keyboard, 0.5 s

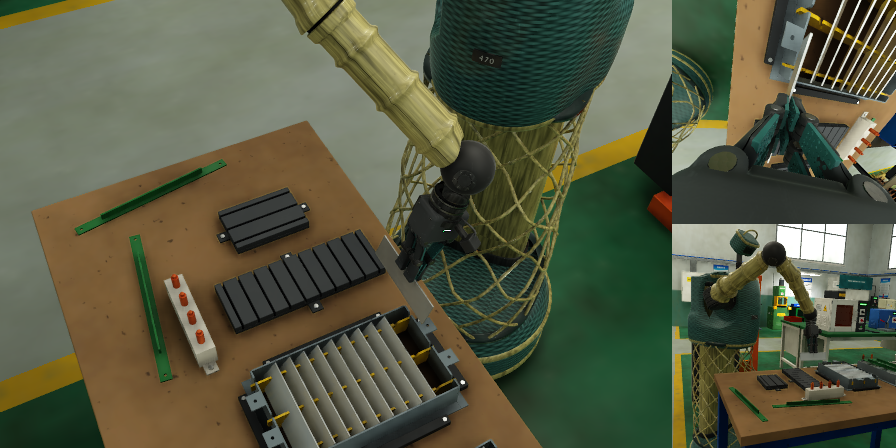R 134 1042 803, -33 93 -13, -84 -35 -42, 2. Base. Camera 1166, 0 76 65, 100 0 0

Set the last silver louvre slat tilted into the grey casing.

> d53 f8 s89 k6 j14 x2
